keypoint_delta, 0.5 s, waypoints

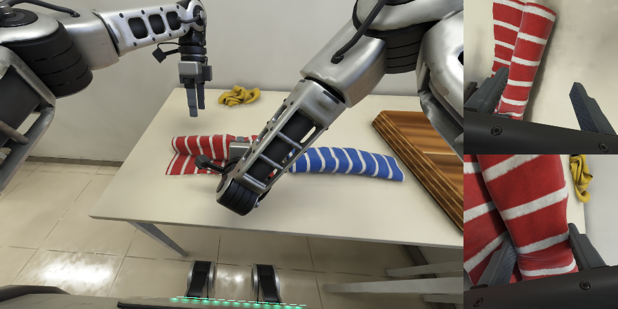R 24 340 314, 7 44 89, 3 -90 44, 60. L -102 257 409, -2 95 -32, 8 32 94, 76. Base. Head 3 49. Camera 385, 0 75 66, 100 0 0

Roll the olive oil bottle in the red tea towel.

R500500500500491505499508496 L558526476497500477498484483 B500500500 E500500
